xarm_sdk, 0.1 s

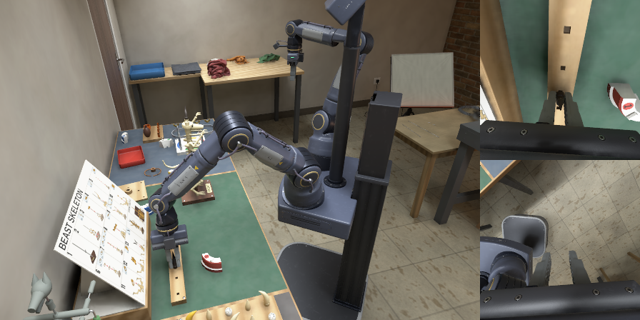R 281 -367 392, 1 0 -100, 17 -99 0, 28. L 357 583 41, -16 19 -97, -77 -64 0, 12. Base. Camera -185 1118 849, 40 -76 -51, -90 -44 -5
right.set_servo_cartesian([280.9, -366.7, 392.2, 179.7, -0.4, 9.9])
right.set_gripper_position(218)
left.set_servo_cartesian([357.1, 582.8, 40.5, 179.8, 14.5, -50.3])
left.set_gripper_position(96)
base.move(0.0, 0.0, 0.0)

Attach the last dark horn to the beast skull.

right.set_servo_cartesian([280.7, -366.9, 392.3, 179.7, -0.5, 9.9])
left.set_servo_cartesian([361.1, 572.9, 68.5, 179.7, 14.5, -45.8])
left.set_gripper_position(4)
